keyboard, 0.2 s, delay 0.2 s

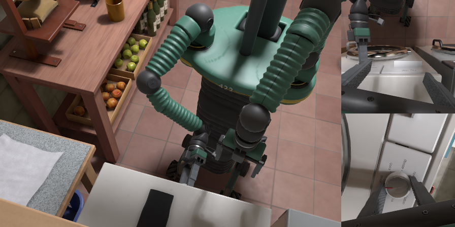R 53 1054 409, -29 1 -96, 47 -87 -15, 51. L 204 861 411, 0 100 0, 87 0 -50, 110. Base. Camera 1831, 0 82 58, 100 0 0

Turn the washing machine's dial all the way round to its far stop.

R> d1 k7 l22 x10
